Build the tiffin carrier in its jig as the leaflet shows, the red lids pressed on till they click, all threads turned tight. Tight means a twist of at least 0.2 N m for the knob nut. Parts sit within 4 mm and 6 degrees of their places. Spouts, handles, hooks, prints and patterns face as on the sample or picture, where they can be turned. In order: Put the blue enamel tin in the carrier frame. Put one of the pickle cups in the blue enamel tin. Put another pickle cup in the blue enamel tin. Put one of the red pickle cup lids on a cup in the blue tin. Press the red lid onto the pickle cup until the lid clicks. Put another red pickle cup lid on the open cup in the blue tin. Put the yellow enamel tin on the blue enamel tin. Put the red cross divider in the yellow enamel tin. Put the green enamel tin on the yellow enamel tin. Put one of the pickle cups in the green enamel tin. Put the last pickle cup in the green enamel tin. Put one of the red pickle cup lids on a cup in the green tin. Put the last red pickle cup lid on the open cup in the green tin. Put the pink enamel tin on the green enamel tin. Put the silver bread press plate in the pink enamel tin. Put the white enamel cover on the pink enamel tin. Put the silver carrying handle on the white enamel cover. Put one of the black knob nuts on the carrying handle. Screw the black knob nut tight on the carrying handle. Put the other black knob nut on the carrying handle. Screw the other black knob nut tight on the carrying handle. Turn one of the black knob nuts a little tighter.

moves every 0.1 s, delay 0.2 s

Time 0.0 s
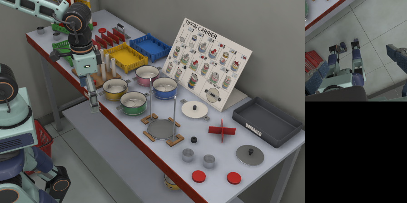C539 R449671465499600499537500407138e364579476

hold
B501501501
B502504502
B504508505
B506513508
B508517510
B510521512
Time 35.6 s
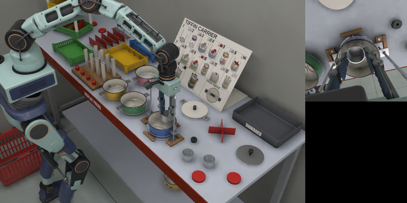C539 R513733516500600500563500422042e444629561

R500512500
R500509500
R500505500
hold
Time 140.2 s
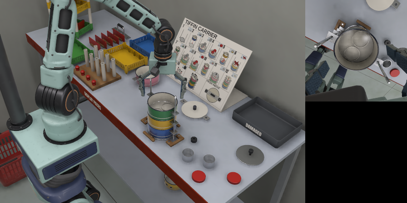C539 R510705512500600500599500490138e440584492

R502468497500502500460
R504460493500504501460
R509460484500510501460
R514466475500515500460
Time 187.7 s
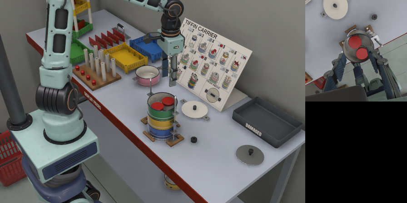C539 R515685515499600500540500408056e437583490

R496500517500502500540
R492501530500504500540e496504515
R489501539500506500540
R488504546500507500540
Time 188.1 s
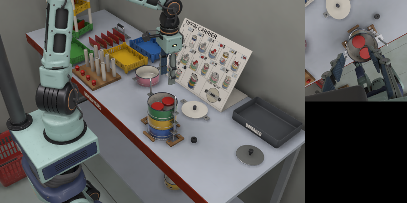C539 R514685520500600500538500407069e437584491

R488508548500507500540
R488513547500508500536
R487517546501508500500
R488522544501507500500
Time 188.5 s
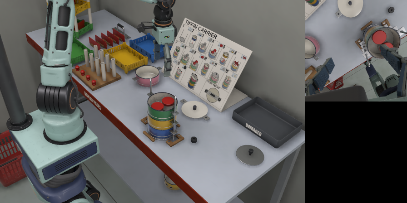C539 R509687540500600499528499404123e435587501

R489525541501507500500e497517531
R489527540501507500500
R489528540501507500500
R490528540501507500500
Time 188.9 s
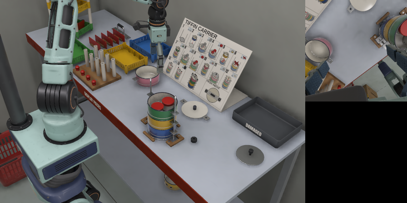C539 R504697559500600499516499401138e434594515

R490528540501507500500
R489528540500507500500
R489528540500508500500
R489529540501507500500
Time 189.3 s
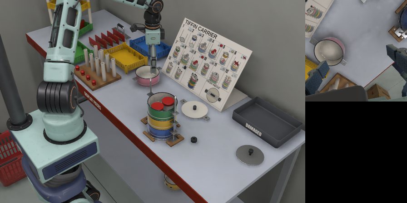C539 R500710576499600499505500400138e434603527

R489529540501507499500
R490525536501507499500e497529522
R492522532501506500500
R495516523501504500500
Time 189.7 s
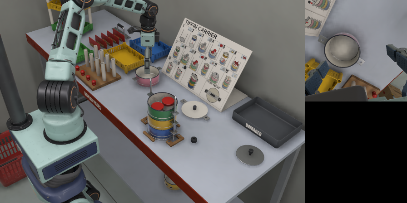C539 R495722594500600499494499400138e434616539

R496510514501502500500
R498504506
hold
hold
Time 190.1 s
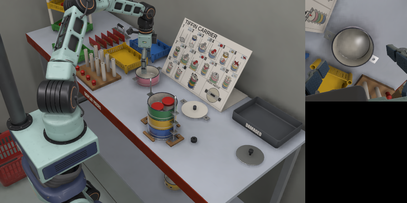C539 R493728602500600499489499401138e434625545

hold
R502506502
R504514504
R504521503
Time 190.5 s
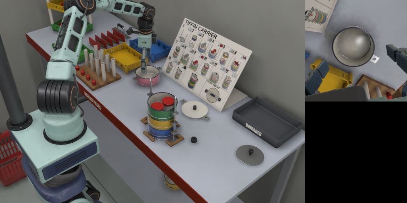C539 R493729602500600500489500401138e434625545

R502524502
R500525501
R500524501
R501520500
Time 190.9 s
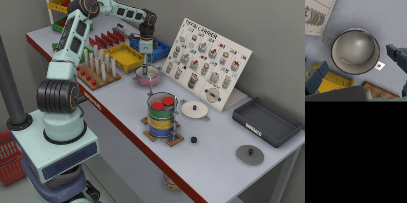C539 R494738604500600499489499401138e437630547

R500514500
R500507500
hold
hold
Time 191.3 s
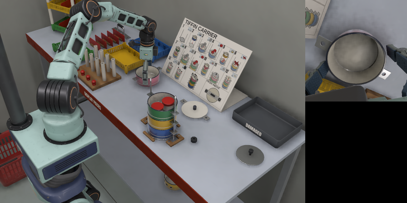C539 R494746604500600500489500401138e438635549

R500500500500500500460
R500500500500500500460
R500500500500500500460
R500500500500500500460
R500500500500500500460
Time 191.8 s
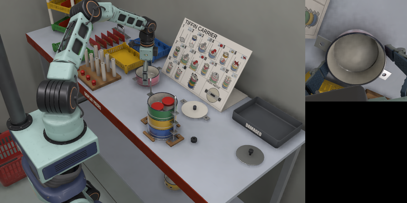C539 R494746604500600500489500401128e438635549

R500500500500500500490
R500500500500500500490
R500500500500500500490
hold
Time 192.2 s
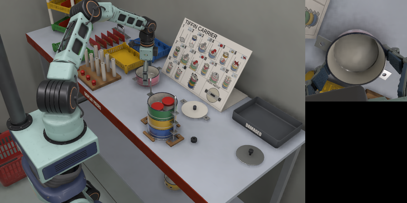C539 R494746604500600500489500401119e438635549

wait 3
R500491500500497500500
R500480499500493500500
R501467495501488500500e496479491
R502460488500484500500
R504459478500482500500
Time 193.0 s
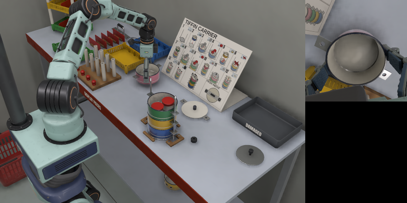C539 R494740603500600500496500400119e438632548

R506462468500482500500
R507464462500482500500
R507465460499481500500
R507465460499481500500
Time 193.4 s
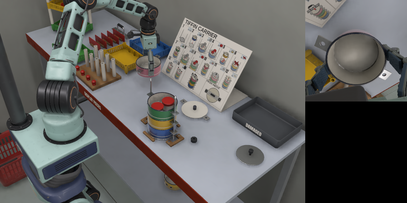C539 R497721591500600501526501404119e436614537

R508465460499481500500
R508465460499482500500
R508465461499482500500e498475469
R507465461499482500500
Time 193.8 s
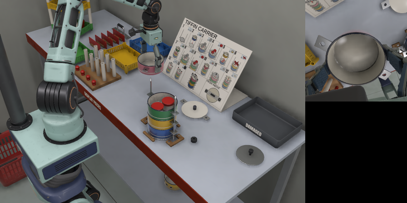C539 R499708575500600501550501413119e436603526

R507465460499481499500
R508464459499481499500
R507465460499481500500
R507466461499481500500
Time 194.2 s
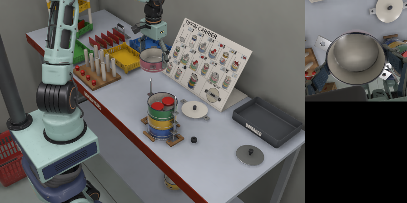C539 R502693558501600501572500431119e436592511

R508468460499482500500
R509475458500482500500
R509485454500482500500
R509493450499481500500
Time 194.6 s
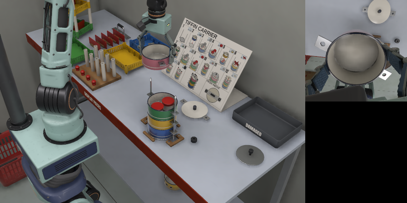C539 R506678539500600501590500457119e435583491

R509499450499482500500
R508509456499484500500
R507519463499487500500
R505531479499492500500
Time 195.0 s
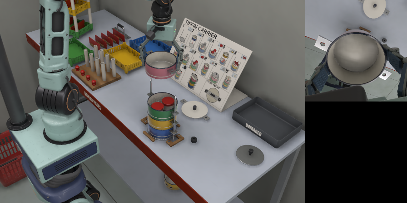C539 R509677520500600501598500480119e434581481

R502538493
R500533500
R500520501
R500508500
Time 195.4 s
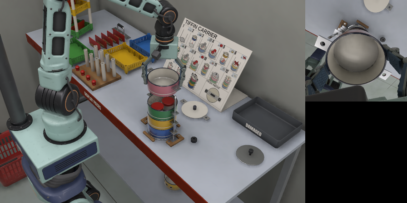C539 R510691512499600500599501490119e436581482

hold
hold
R500499500
hold
R500501500
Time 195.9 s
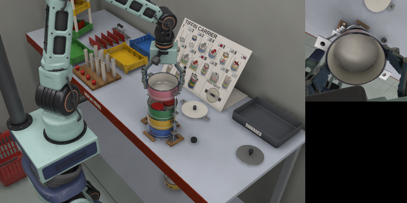C539 R510694512500600500599500490119e438582485

R500503501
R500505501
R500505500
R500505500e500501505
R500505500e500501506
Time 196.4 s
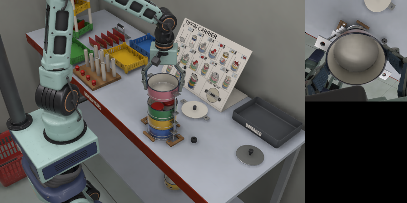C539 R510696512500600500599500490119e438582486

R500505500e500501504
R500505500
R500504500
hold
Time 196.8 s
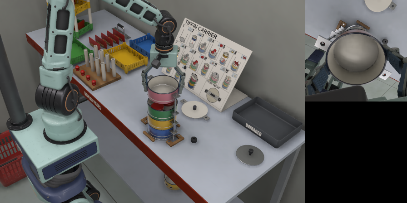C539 R510698512500600500599500490119e439583488

hold
hold
R500506499
R500512499
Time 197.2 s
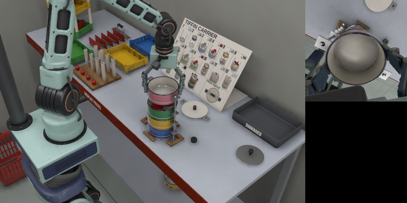C539 R510699512500600500599500490119e439583489

R500513499
R500514500
R500518500
R500519499
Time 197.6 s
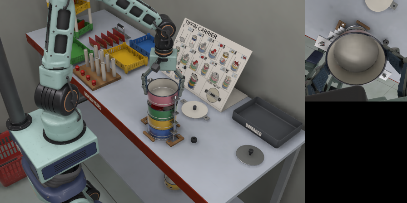C539 R510701512500600500599500490120e440583490

R500514499
hold
hold
R500510499
R500509499
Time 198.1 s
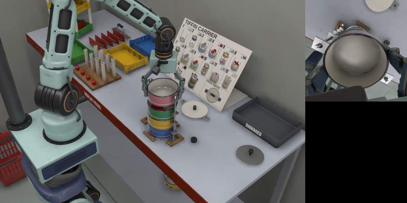C539 R510704512500600500599500490119e441584491

R500507499
R500506499
R500505499
R500503499
R500502499
R500501499500500500500
